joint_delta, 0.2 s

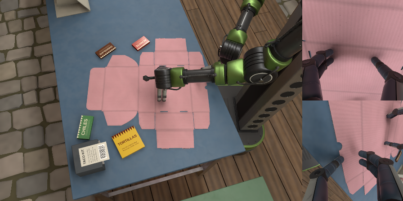R joints -64 -9 86 6 -80 63, 278 55 35, 56 0 -83, 83 0 56, 35, tips 0 -30 147, 12 22 147, -12 22 147. L joints -7 9 63 42 -71 83, 486 105 19, 1 1 -100, 1 -100 -1, 92, tips 0 55 145, 12 -54 147, -12 -54 146. Torso joints 807. Base. Camera 532 677 1105, 0 -43 -90, -100 -1 0

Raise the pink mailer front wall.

R506500514490492498486t500514497i500500499m500500499 L504505468511511477498t500500501i500502501m500502502 T499 B500500500
